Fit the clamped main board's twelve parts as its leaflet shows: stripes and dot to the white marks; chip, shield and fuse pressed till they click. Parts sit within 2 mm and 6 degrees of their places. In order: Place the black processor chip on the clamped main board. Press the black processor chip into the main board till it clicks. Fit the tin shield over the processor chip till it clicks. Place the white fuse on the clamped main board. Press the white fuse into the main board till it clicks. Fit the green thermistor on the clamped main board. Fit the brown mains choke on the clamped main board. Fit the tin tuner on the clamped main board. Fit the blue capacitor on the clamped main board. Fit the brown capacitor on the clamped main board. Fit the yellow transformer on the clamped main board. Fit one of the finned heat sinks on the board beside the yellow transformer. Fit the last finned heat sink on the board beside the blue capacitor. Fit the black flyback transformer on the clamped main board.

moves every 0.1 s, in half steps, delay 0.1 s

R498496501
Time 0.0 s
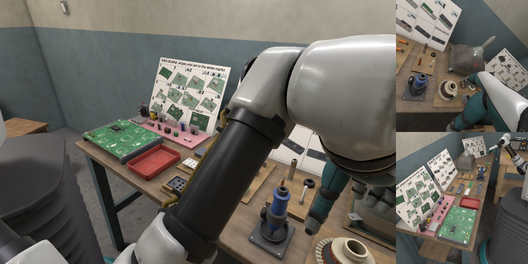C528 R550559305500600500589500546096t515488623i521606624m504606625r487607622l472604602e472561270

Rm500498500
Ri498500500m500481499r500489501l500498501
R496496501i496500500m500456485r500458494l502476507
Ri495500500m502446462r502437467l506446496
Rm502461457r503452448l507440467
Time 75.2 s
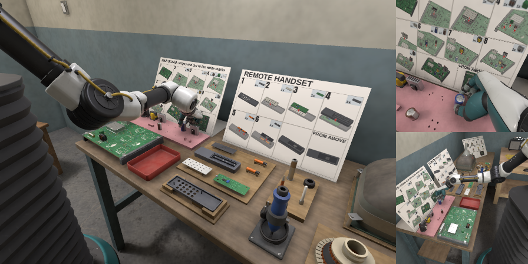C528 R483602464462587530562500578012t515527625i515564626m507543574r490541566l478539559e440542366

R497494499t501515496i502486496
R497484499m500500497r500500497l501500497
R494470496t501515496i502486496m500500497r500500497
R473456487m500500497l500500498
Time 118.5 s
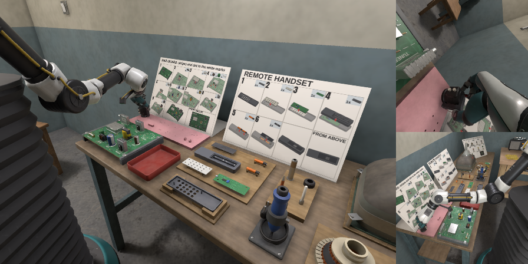C528 R431598502533585541422500563029t515517624i515578625m506543573r490540565l479539559e404547397

Rt502527493i503472493m500500497r500500497l501500497
R499486498t502529493i503470492m500500497r500500497l501500497
R500476494m500500497r500500497
R506462476i504470492m500500497r500500497l500500498
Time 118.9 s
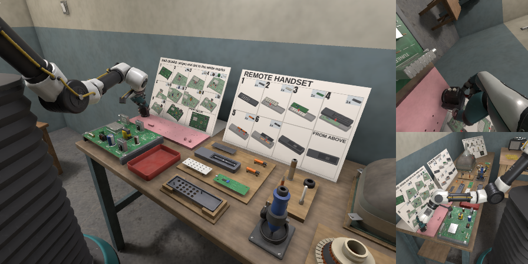C528 R432596502533585541422500563028t515517624i514577625m506543569r490540561l479539555e404548397

R511458451t502530492i505471492m500500497r500500497l500500498
R519452424
R521450408m500500497r500501497l500501498
R527452401
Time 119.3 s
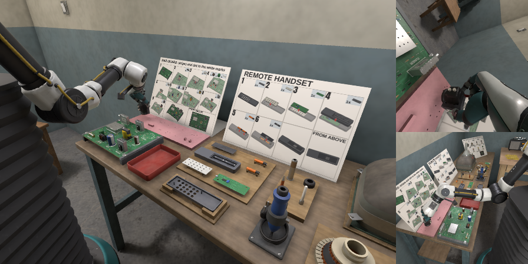C528 R435588489533585541422500563028t515517624i515577625m506543566r490540558l479540553e408553384

R527456399
R529460398t501529492m500501498r499501499l500501499
R528462396
R527468395500498500500
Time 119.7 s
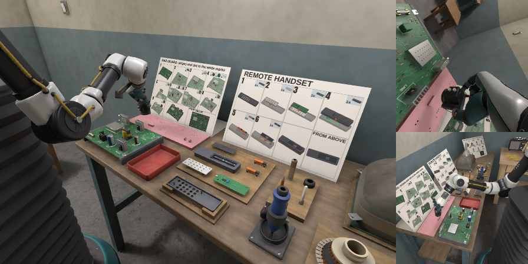C528 R442580468533585541422500563028t515517624i515577625m506544563r490541557l478541552e421553362

R527476395m500501500r500502499l500501499
R525496400
R523518407
R516542431
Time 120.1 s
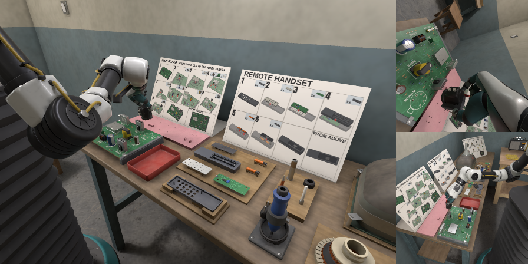C528 R447579448533585542422500563028t515517624i515577625m506545563r490543556l478542551e440539336

R509556458
R502548482
R499530496
R498512501
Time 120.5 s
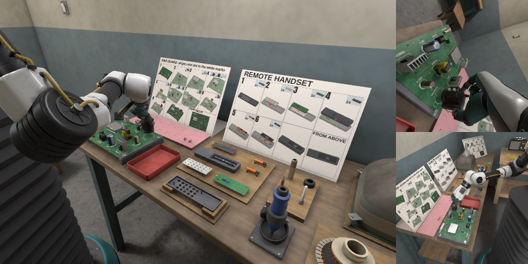C528 R449589442533585542422499563029t515517624i515577625m506545563r490543556l478542551e439538331

hold
hold
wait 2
R498498501
R499498503
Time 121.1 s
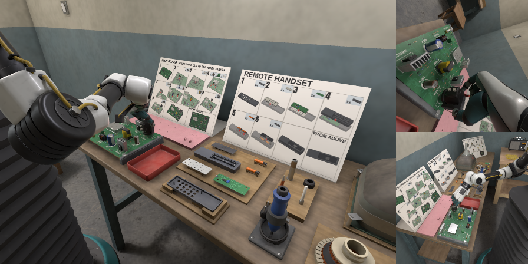C528 R449590442533585542422500563029t515517624i515577625m506545563r490543556l478542551e438539331

hold
hold
hold
R496502501498500501500
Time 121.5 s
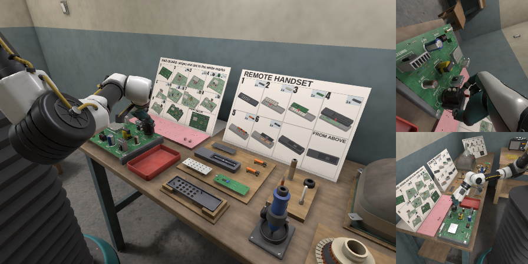C528 R449590442533585542422500563029t515517624i515577625m506545563r490543556l478542551e438539331

R496508501
R496508501498498501500
R498506501
R498504501
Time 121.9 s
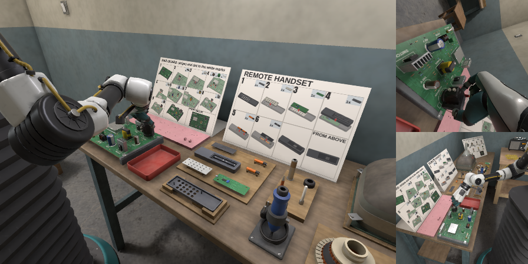C528 R449592442532585541421500562029t515517624i515577625m506545563r490543556l478542551e437540332

R498504501
R498502501
R498502501
hold
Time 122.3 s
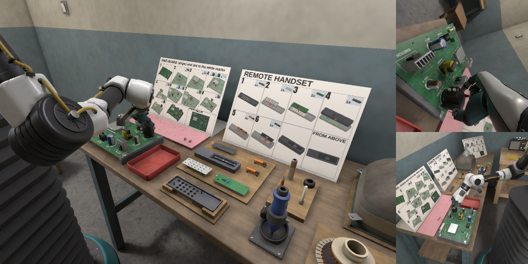C528 R449593442532585541421500562029t515517624i515577625m506545563r490543556l478542551e436541333

R498500501
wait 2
Rt501515498i502485498
R498498501t501500500i501500500
Rt500498500i500502500
R498496501t500496500i500504500
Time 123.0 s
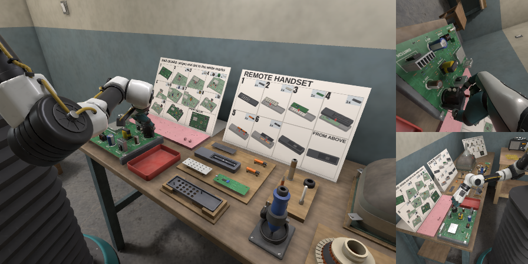C528 R449593442532585541421500562031t515516624i515578625m506545563r490543556l478542551e436541332

R498488501t500494500i500505500m500499503r500499502l500499501
R498476501m500499507r500496504l501497503
R498458501t500498500i500501500m500498507r500499505l500499504
R495442498m500500506r500499503l501499503
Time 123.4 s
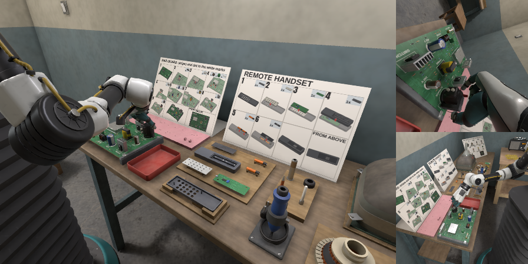C528 R449590442532586541422500562038t515510624i515583625m506544568r490540559l478540553e439538332

R483430485t500501500i500499500m500500504r500501504l501499505
R467428472m500500503
R453444463m500500502r500501503l500500504
R450462460r500500502l500500502
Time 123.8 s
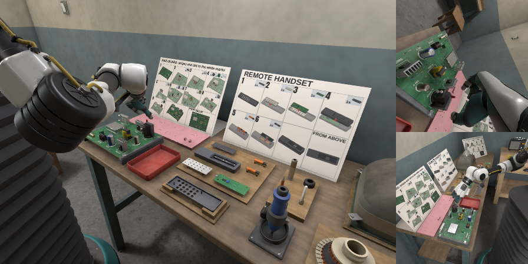C528 R445577438532585541422500562037t515511624i515583625m506543573r490541563l479539558e450525325

R458478469
R471488481r500499501
R486496493r500499501
hold
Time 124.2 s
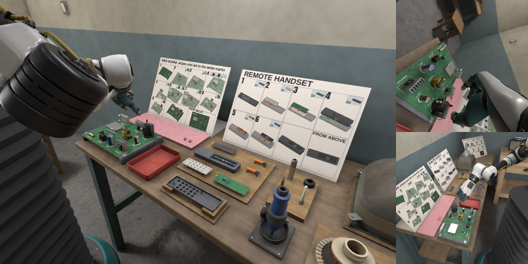C528 R438573432532585541422500562037t515511624i515582625m506544574r490541565l479539560e452519321

hold
hold
hold
R497498503
R497500503
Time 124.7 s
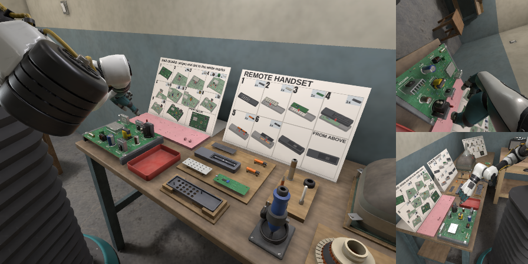C528 R438573432532585541422500562037t515511624i515582625m506544574r490540566l479539560e452519321

hold
hold
hold
hold
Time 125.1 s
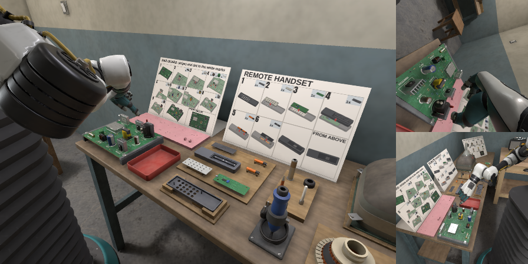C528 R438574432532585541422500562037t515511624i515582625m506544574r490540566l479539560e451520321

hold
hold
hold
hold
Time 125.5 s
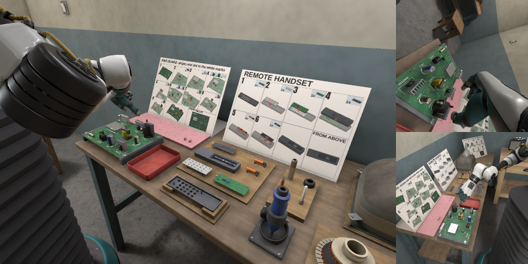C528 R438574432532585541422500562037t515511624i515582625m506544574r490540566l479539560e451520321

hold
hold
hold
hold
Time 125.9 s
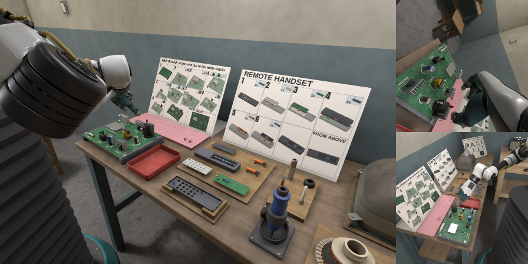C528 R438574432532585541422500562037t515511624i515582625m506544574r490540566l479539560e451520321

done
